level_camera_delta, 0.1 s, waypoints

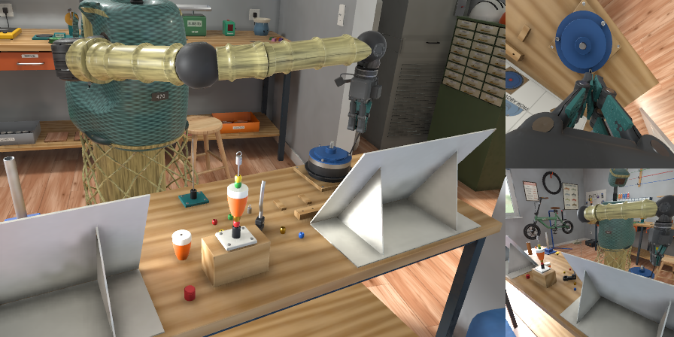R 335 434 1214, 0 100 0, 58 0 82, 3. Camera 613, 2 44 90, 100 -5 0

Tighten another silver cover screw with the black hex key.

R495500495501571500497
